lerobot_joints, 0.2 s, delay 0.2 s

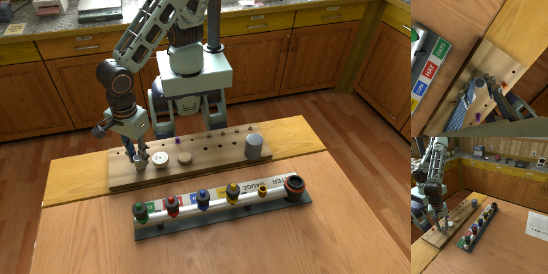R joints -15 37 -57 115 40 51 -24, 404 -221 66, 0 0 -100, -65 -76 0, 29. Torso joints 353. Base. Camera 976 -139 694, -69 15 -71, 23 97 -2
{"j1.pos": -14.9, "j2.pos": 36.8, "j3.pos": -57.4, "j4.pos": 114.6, "j5.pos": 40.2, "j6.pos": 51.1, "j7.pos": -23.8, "grip.pos": 21, "t1.pos": 352.6, "forward.pos": 0.0, "left.pos": 0.0, "turn_left.pos": 0.0}

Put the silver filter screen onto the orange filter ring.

{"j1.pos": -18.7, "j2.pos": 33.3, "j3.pos": -62.2, "j4.pos": 112.8, "j5.pos": 35.7, "j6.pos": 55.8, "j7.pos": -21.9, "grip.pos": 19, "t1.pos": 352.3, "forward.pos": 0.0, "left.pos": 0.0, "turn_left.pos": 0.0}
